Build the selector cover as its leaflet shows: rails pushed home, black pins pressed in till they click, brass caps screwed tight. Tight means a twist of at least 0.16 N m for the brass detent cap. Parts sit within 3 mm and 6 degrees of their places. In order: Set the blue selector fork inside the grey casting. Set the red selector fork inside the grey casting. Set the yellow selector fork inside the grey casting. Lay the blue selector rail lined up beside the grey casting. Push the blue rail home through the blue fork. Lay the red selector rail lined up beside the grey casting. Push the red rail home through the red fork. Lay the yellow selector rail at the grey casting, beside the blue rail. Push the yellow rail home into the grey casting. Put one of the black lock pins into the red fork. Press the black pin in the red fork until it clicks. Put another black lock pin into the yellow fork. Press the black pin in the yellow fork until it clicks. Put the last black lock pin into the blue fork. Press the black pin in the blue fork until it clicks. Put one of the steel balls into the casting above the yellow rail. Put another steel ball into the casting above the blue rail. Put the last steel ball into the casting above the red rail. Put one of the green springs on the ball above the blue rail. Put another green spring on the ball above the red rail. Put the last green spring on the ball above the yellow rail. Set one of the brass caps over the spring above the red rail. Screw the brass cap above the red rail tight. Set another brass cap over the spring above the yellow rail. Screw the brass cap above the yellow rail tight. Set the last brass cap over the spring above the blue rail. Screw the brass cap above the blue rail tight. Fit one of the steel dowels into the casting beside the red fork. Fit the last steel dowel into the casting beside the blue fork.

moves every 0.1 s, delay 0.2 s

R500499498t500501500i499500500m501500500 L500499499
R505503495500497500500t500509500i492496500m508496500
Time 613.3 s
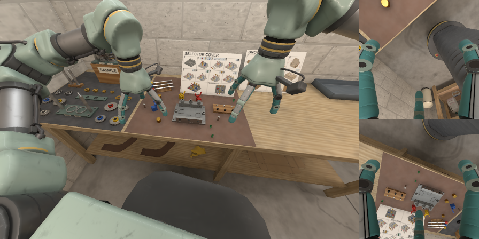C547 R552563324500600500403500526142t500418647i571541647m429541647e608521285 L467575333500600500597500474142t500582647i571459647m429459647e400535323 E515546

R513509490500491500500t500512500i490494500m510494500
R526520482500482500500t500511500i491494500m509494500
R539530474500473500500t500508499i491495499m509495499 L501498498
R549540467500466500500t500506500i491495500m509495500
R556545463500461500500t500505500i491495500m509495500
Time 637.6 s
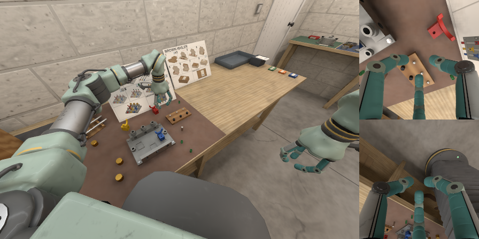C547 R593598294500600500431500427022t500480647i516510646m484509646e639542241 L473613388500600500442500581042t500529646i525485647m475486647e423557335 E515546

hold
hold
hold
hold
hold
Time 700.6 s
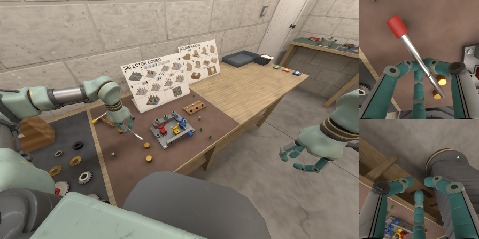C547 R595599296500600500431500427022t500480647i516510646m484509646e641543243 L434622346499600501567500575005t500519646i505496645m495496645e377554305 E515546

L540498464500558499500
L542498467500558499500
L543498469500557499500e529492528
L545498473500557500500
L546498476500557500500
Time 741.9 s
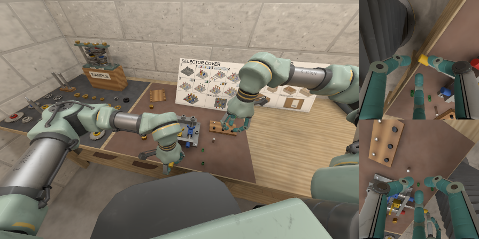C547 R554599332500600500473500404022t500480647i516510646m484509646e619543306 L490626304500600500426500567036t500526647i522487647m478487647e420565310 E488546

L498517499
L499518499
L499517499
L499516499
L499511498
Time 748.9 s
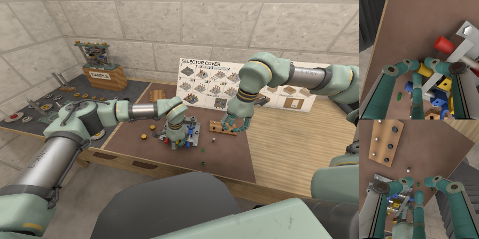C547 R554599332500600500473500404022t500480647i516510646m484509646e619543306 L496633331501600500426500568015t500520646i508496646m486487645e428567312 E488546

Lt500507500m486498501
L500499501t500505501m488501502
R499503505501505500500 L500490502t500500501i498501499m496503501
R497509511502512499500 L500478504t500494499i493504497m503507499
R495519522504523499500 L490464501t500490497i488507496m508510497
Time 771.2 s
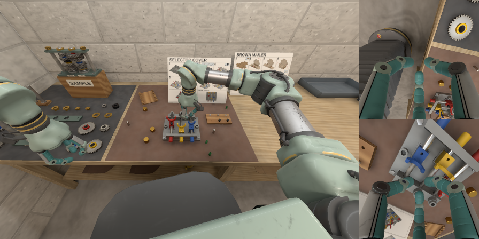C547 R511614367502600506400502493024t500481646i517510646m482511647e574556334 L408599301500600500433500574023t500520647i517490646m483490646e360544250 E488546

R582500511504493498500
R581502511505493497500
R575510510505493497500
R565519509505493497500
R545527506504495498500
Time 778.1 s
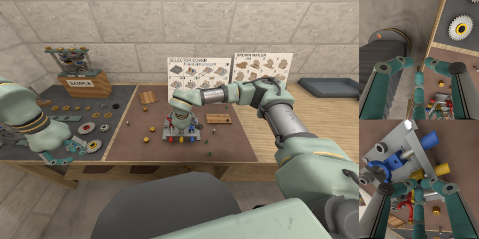C547 R502624350500597526413513452008t500488646i511506646m490506646e572560335 L408599301500600500433500574023t500520647i517490646m483490646e360544250 E488546

hold
hold
R501503499t500513493i485492491m515490490
R501504499t500514493i484491490m517489489
R501506499
R501507499
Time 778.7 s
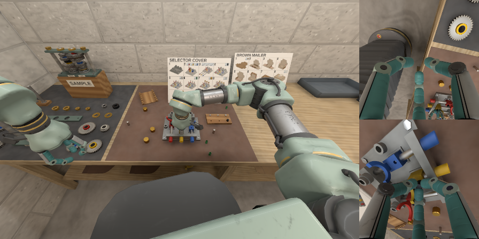C547 R502625350500596526413513452008t500488646i510506645m490505646e572560335 L408599301500600500433500574023t500520647i517490646m483490646e360544250 E488546

R501508499
R501509499
hold
hold
R502507500
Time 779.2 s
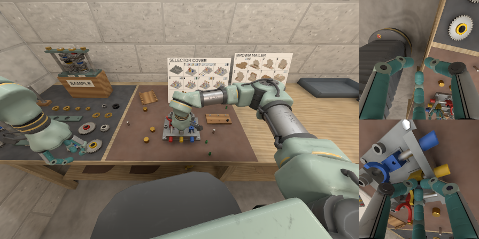C547 R502626351500596527413513452007t500488646i510505645m489505646e572561335 L408599302500600500433500574023t500520647i517490646m483490646e360544250 E488546

hold
hold
R502503499
R502500499t500511495i489494494m513492492
R502499499t500504499i496498499m505497498
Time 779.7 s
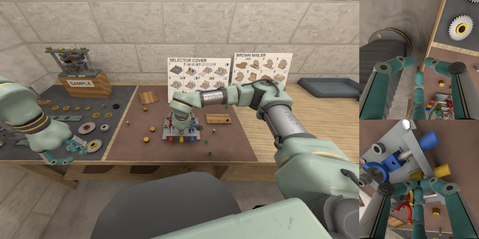C547 R502626351500596527413513452007t500488646i510505645m489505646e572561336 L408599302500600500433500574023t500520647i517490646m483490646e360544251 E488546

Rt500499500i501500500m499500500
Rt500498500i501501500m498501500
Rt500497499i502501499m498501499
hold
Rm499500500
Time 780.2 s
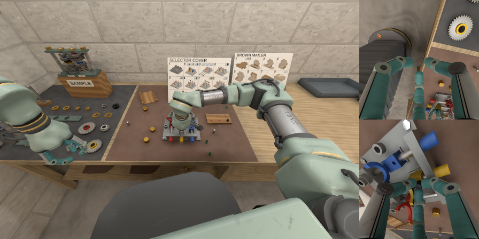C547 R502626350500596526413513452012t500485646i512506645m487506647e572561335 L408599301500600500433500574023t500520647i517490646m483490646e360544250 E488546

Rm499500500
R501497499t500502501i499500502m502499501
R501489498499498500500t500503501m503499501
R501481497497494499500t500503500i498499501m504498500
R501477499493481496500t500505500i496498500
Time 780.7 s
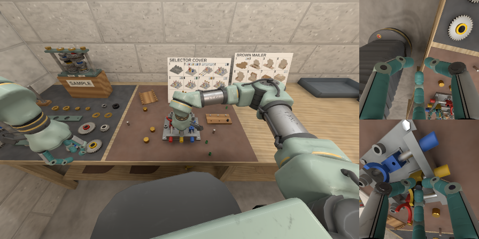C547 R503626350500597526413513452014t500485646i513507646m487507647e572561335 L408599301500600500433500574023t500520647i517490646m483490646e360544250 E488546

R501479502488468494500t500505500i496497500m500500499
R501488504484458493500i496498500m499501500
R500497504483455495500t500505500i496498500
R500505503485461497500t500505500i495498500
R501509501489469499500t500501499i498499499m501499499
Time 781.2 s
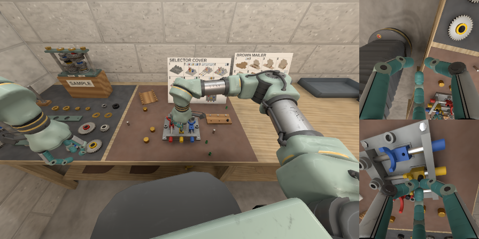C547 R503619350500599513436510424004t500491646i508505647m489506646e573555335 L408599301500600500433500574023t500520647i517490646m483490646e360544250 E488546

R501508500494481500500t500506497i492495495m509495496
Rt500504498i495496497m506497498
R501503499
R501504499
R501506500
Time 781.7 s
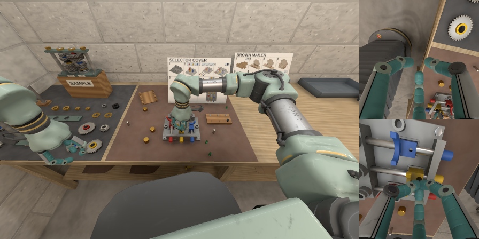C547 R502622350499600500465500406000t500494646i506504647m492505645e571554335 L408599301500600500433500574023t500520647i517490646m483490646e360544250 E488546

R501506500
R501507500
R500508501
R500509501t500508496i490493494m508495495
R500510501t500512493i484490490m514492491
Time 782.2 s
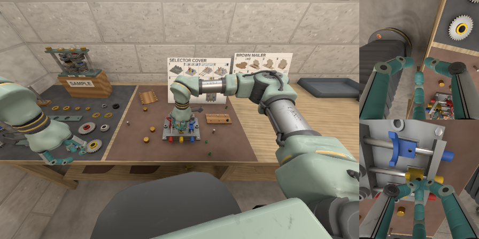C547 R502623351499600500466500406000t500493647i506504646m492505646e571555336 L408599302500600500433500574023t500520647i517490646m483490646e360544251 E488546

R501511501t500513493i483489489m515491491
R501510500500500500500m514492491
Ri484490489
hold
hold
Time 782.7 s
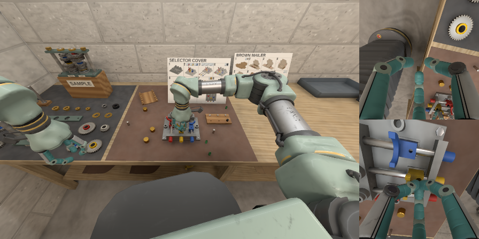C547 R502624351499600500466500406000t500494647i505504646m494503645e571556336 L408599302500600500433500574023t500520647i517490646m483490646e360544251 E488546

R500504499
R500500499i484490490
R500499499t500508495i489493493m509495494
Rt500499498i499498498m501500499
Rt500493500i506502501m495503502
Rt500493501i506503501m495503502
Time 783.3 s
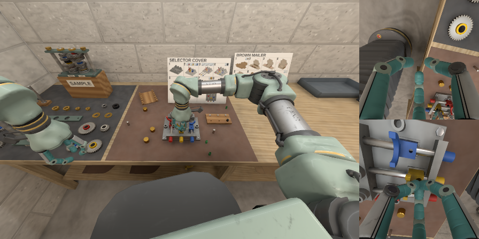C547 R502624351500600500466500406000t500494647i506504646m494504645e571555336 L408599302500600500433500574023t500520647i517490646m483490646e360544250 E488546

Rt500495501
hold
hold
R501497499t500496500i503502500m496502500
R501487499500501500500t500494500i505503500m494503500
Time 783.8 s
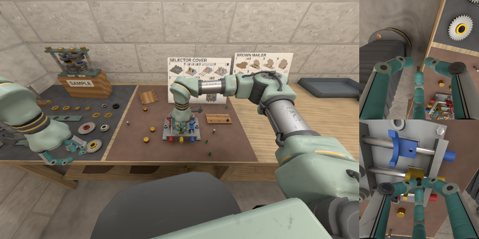C547 R502624351500600500466500406011t500487647i512507647m489506647e571555335 L408599301500600500433500574023t500520647i517490646m483490646e360544250 E488546

R504476501501503500500t500493500m495503500
R520471506502508500500
R539474512503514500500t500499500
R560483518504518500500
R572491522505520500500
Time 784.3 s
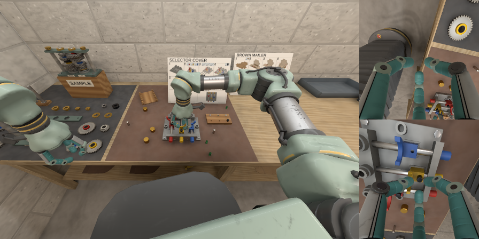C547 R505618351500600501462501408023t500480646i517509647m483509647e572552335 L408599301501600500433500574023t500520647i517490646m483490646e360544250 E488546

R579497524505521501500
R581500525506521501500
R581500525505521501500
R580500525506521501500
R580500525505521501500
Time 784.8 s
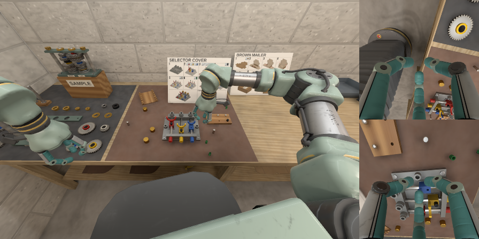C547 R530615360500600507440506421023t500480646i517510647m483510647e594550327 L408599301500600500433500574023t500520647i517490646m483490646e360544250 E488546

R579502525506521502500
R574510523506522502500
R564519520506522502500
R543526512505518502500e515514486
R524527506504513502500e508512492
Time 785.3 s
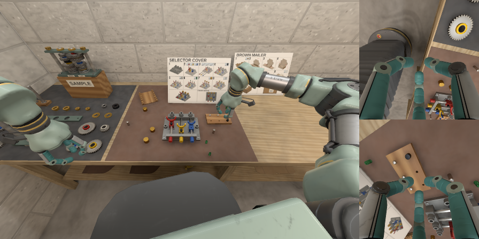C547 R565617372501599515417509445023t500480646i517510647m483510647e613553314 L408599301500600500433500574023t500520647i517490646m483490646e359544250 E488546

R509520502502507501500
hold
hold
hold
hold
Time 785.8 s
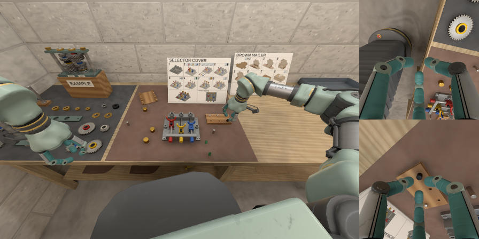C547 R573626375501598519410509458023t500480646i517510647m483510647e617557310 L408599301500600500433500574023t500520647i517490646m483490646e359544250 E488546

R500508500
R500517502
R500522503
R500520504
R500513502
R500506500501501500500
